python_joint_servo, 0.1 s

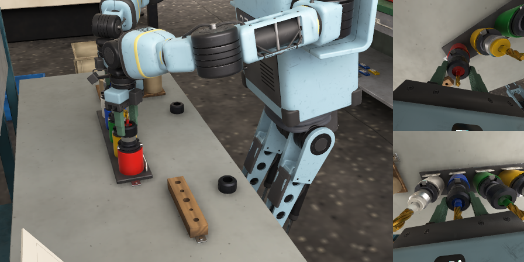R joints 92 35 -95 91 -98 80 49, 491 -180 141, 1 0 -100, -15 99 0, 50. L joints 97 21 -101 85 -92 78 -161, 492 90 147, 0 1 -100, -71 -71 0, 49. Torso joints 506. Base. Camera 650 1184 727, -27 -84 -48, -95 31 0
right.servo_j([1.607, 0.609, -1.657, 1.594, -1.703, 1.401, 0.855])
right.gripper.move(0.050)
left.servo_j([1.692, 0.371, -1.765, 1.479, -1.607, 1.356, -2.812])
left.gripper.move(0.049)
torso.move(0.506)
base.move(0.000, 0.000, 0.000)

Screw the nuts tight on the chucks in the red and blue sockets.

right.servo_j([1.607, 0.608, -1.657, 1.594, -1.703, 1.403, 0.864])
right.gripper.move(0.040)
left.servo_j([1.690, 0.375, -1.762, 1.477, -1.609, 1.348, -2.851])
left.gripper.move(0.040)
